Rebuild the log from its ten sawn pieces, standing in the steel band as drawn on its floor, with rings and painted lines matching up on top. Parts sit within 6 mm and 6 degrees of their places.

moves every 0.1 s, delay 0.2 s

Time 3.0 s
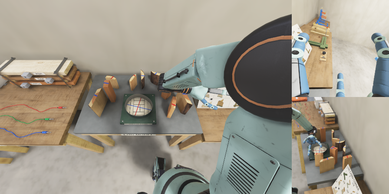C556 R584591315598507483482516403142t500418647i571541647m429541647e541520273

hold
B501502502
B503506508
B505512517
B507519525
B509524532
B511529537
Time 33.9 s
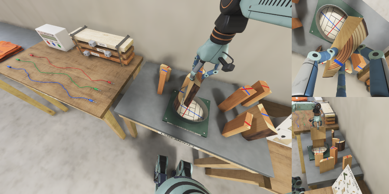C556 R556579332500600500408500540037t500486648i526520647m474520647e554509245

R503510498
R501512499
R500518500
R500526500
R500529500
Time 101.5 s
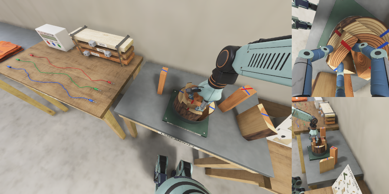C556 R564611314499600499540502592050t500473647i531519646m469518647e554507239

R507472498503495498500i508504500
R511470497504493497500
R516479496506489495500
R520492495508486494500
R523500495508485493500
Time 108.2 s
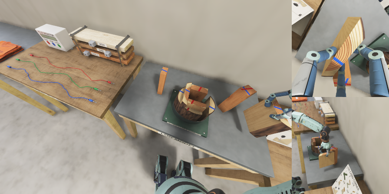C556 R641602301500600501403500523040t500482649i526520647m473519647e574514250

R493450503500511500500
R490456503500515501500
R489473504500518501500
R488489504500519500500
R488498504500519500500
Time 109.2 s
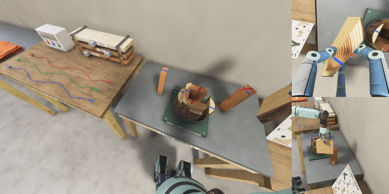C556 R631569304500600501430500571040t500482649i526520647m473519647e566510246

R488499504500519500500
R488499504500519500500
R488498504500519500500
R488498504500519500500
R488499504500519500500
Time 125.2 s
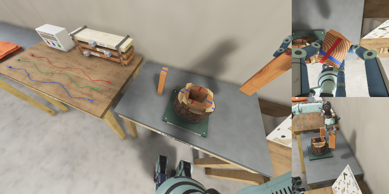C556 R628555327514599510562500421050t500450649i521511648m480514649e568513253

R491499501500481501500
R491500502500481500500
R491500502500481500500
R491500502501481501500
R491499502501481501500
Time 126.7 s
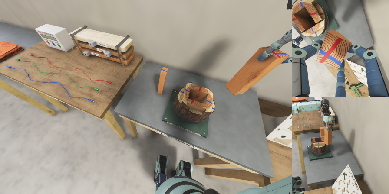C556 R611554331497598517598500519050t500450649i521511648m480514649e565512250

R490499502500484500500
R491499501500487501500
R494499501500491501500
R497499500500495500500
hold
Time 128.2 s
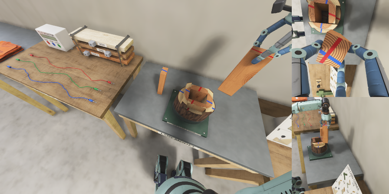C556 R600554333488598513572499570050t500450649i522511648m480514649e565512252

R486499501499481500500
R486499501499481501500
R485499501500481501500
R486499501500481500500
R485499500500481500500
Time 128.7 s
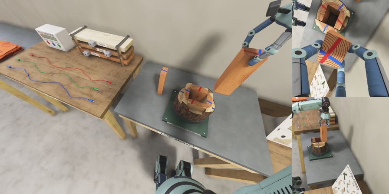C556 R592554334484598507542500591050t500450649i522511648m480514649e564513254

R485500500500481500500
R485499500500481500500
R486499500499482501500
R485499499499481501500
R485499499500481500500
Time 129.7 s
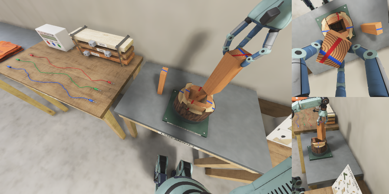C556 R576554333483598496471499596050t500450649i522511648m480514649e561513255

R485499498500481500500
R486499497500481500500
R486499497500481501500
R486499497500481501500
R486499497500481500500
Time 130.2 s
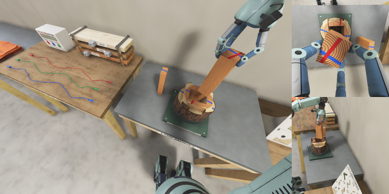C556 R568554332486598490439500579050t500450649i522511648m480514649e559513256

R486499496500481499500
R486499496499482500500
R487499496499482500500
R488500497500484500500
R492508497500489500500
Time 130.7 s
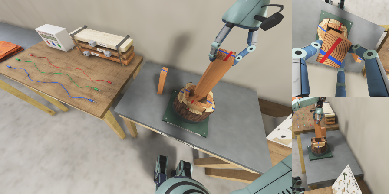C556 R561554330490598485415499553050t500450649i522511648m480514649e556512255

R496515498500494500500
R499512500
hold
hold
hold
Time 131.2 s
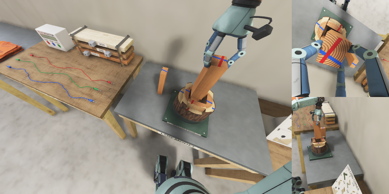C556 R558559329492598484408499540050t500450649i522511648m480514649e555512253

R503501501499503501500
R505502502498505501500
R505503502498505501500
R503503502499504501500
R501503501
R500504500
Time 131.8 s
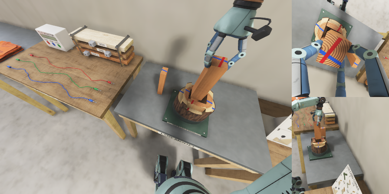C556 R559561329490598483411499545050t500450649i522511648m480514649e556512255

R500505500
R500505499
R500503500
hold
hold
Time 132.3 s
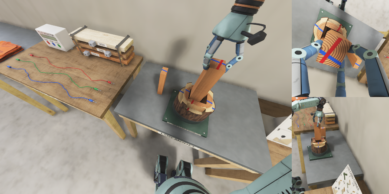C556 R559564329489598483412498547050t500450649i522511648m480514649e556512255

hold
R500499499
R500500499
R500505499
R500511500
R500521500
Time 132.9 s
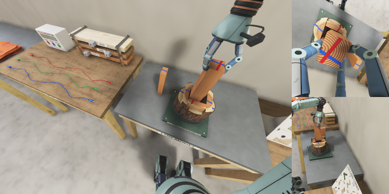C556 R559564329489598483412498547050t500450649i522511648m480514649e556512255

R500530500
R500534500
R500535500500500501500
R500535500
R500535499
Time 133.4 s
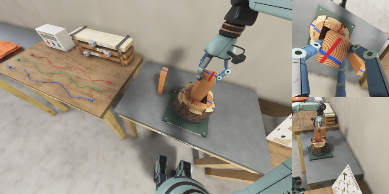C556 R559579329489598482412498547050t500450649i522511648m480514649e556512254

R500534500
R500533500501500501500
R500525500
R499515500
R499510500
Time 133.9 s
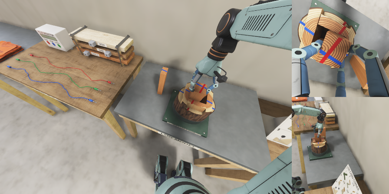C556 R559598329487598483412496547050t500450649i522511648m480514649e556513257

R499507500
R500505500
R500504500
hold
hold
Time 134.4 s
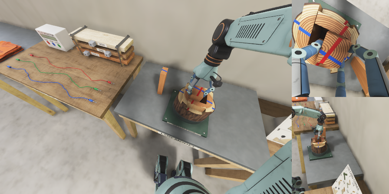C556 R559603329487598483412496547050t500450649i522511648m480514649e557514258

Rt500489499i506504500m494504500
Rt500476497i509505500m491505500
Rt500475497
R500501500t500485497m493504500
Rt500502500i499500500m497501500
Rt500511501m501499500
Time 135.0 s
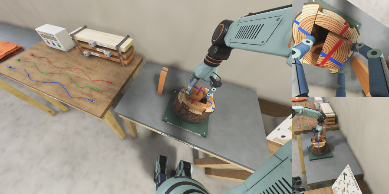C556 R559604329487598483412496547076t500427647i529515648m473518649e557514258

Rt500514501i497500499m502497499
Rt500511500m502497498
Rt500507500
Rm500498498
Rm500497498
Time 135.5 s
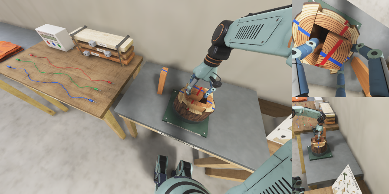C556 R559604329487598483412496547066t500441647i527515647m473517648e557514258

hold
hold
Rm499499500
R500496500t500503500i520512500m477514501
R500487500t500500499i522513500m470519500
R500476501m475516499
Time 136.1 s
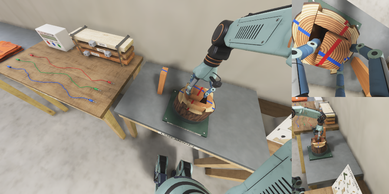C556 R559604329487598483412496547064t500443647i527515647m473515646e557514258

R499466501500500501500i510506499m491506499
R493468509503500504500t500499500m501499500
R481484525507499509500m504497500
R473497537511497512500m503498500
R470501541513497514500
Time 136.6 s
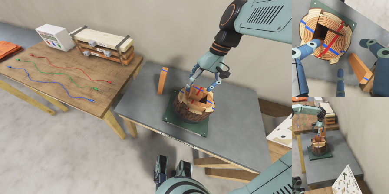C556 R557591331484598485412493547100t500443646i549528647m447531646e556513256

R470502540513498514500
R470504540514498513500
R471511538513498512500
R475520533512499511500
R481525526510499509500
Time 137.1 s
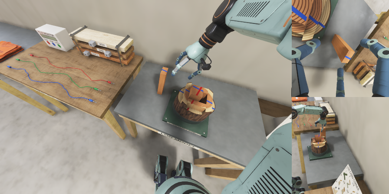C556 R541590352462592505415463538099t500442646i549529647m450529646e556517264

R488523517507500506500
R493517510504500503500
R497508504
hold
hold
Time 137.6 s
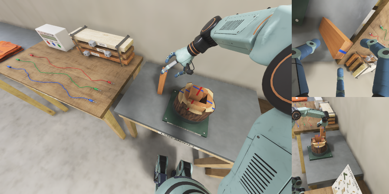C556 R532601365450585517420447530099t500442646i549529647m450529646e556522271

hold
R500506500501500501500t500502500i497498500m504498500
R501511500t500511500i486492499m515492500
R501516499t500504500i495497500m506497500
R500519499t500514499i483490498m517490498
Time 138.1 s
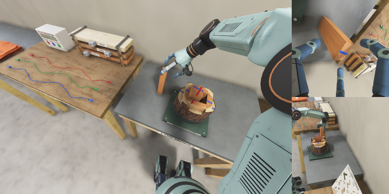C556 R531603365449584518421446529096t500443646i548528647m452528646e556522272

R500517500t500497500i506503500m494503500
R500513500
R500507500i510506500m490507500
R500503500i505503500m495503500
Ri501501500m499501500
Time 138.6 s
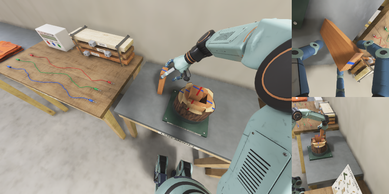C556 R532611365449584518421446529087t500448647i544525646m456525647e557523274

hold
Ri490495500m508495500
Ri488493500m512493500
Ri488493500m512493500
Ri489494500m511494500
Ri490494500m511494500
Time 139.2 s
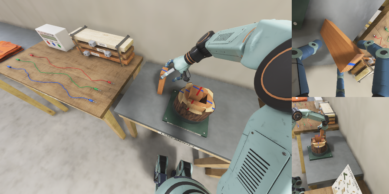C556 R532611365449584518421446529083t500447647i541523646m458524647e557524274

Ri489495500m511495500
Ri488496499
Ri489497499
hold
Ri490498499m512496498
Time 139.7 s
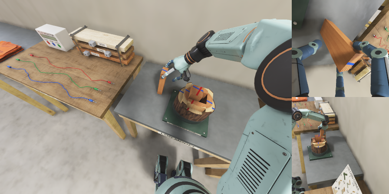C556 R532611365449584518421446529076t500446647i536519648m461520648e557524274

hold
hold
R500492500
R500481500
R500468500
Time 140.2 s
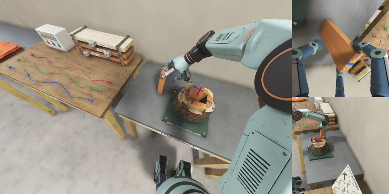C556 R532610365449584518421446529076t500446647i536519648m461520648e557524274

R500458499
R502450498
R504447496
R508449493
R512449489500501500500
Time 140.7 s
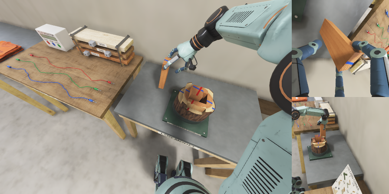C556 R532590364450584518421446529075t500446647i536518648m462518648e556520269

R516453484
R520455480
R524460477500501501500
R527464473
R530470470499501500500
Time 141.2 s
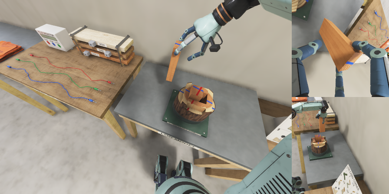C556 R541564356450584519421446530075t500446647i536518648m462518648e557515260

R532474469
R534480467500501500500
R536485465500501500500
R536491463500501500500
R536496464499501500500
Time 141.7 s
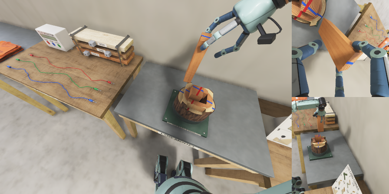C556 R558550340450584520422446532075t500446647i536518648m462518648e558510248

R535502466499501500500
R531506470
R522511478
R514514487
R507510495
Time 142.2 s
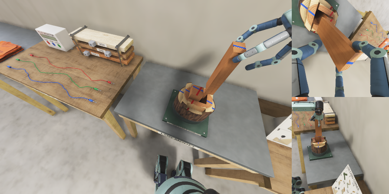C556 R576550322450584521423446533075t500446647i536518648m462518648e557507239

hold
R500500499500501500500
hold
hold
R500502501500499500500
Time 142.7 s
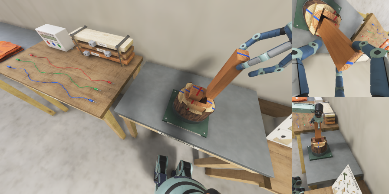C556 R578553319450584521423446534075t500446647i536518648m462518648e556507238

R499505501501499501500
R499508500501499501500
R499511499
R499515500
R498517501
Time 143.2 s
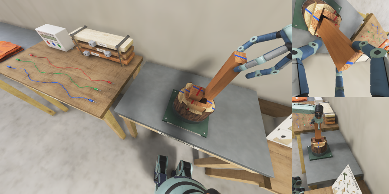C556 R578556320449584521423445532075t500446647i536518648m462518648e556507238

R498516501
R498512500
R499509500
R500507500
hold
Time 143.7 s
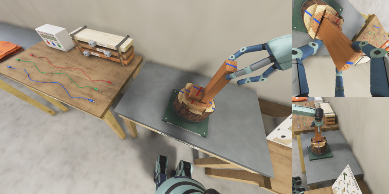C556 R577564320449584521423445532075t500446647i536518648m462518648e556507238

R500501500
hold
hold
R500500500500500501500
R500500500501500502500
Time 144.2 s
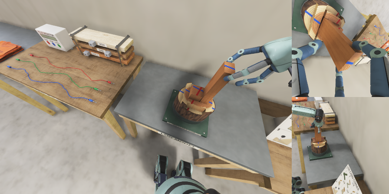C556 R577566320449584521423445532075t500446647i536518648m462518648e556507238

hold
R500500500500500501500
R500501501
R500502501
R500504500
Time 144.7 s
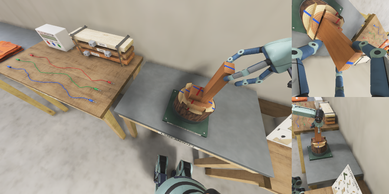C556 R577566320448582522424443532075t500446647i536518648m462518648e556507238

R500506499
hold
R500501500
hold
hold
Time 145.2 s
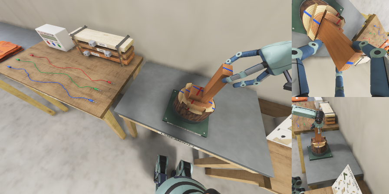C556 R577569320448582522424443532075t500446647i536518648m462518648e557507238

R500505500
R500512499500499500500
R501521499
R501529500
R501532500
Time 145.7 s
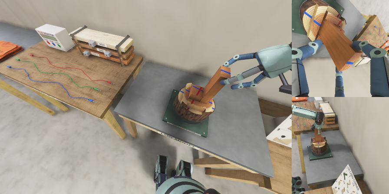C556 R576572320448582521424443531075t500446647i536518648m462518648e557507239

R501532500
R500532499
R500532499
R501531500
R501531500
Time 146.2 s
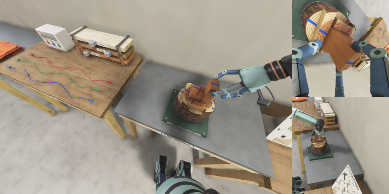C556 R577590320447582521424443532075t500446647i536518648m462517648e559508242

R500525500
R500516500
R500510499
R500507499
R500506500
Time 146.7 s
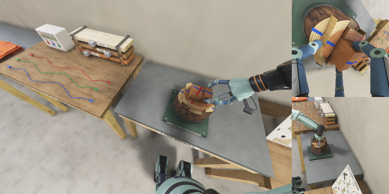C556 R577604320448582521424443532075t500446647i536518648m462517648e563510247

R500505500
hold
hold
hold
Ri511506500m491505500
Ri514508500m486508500
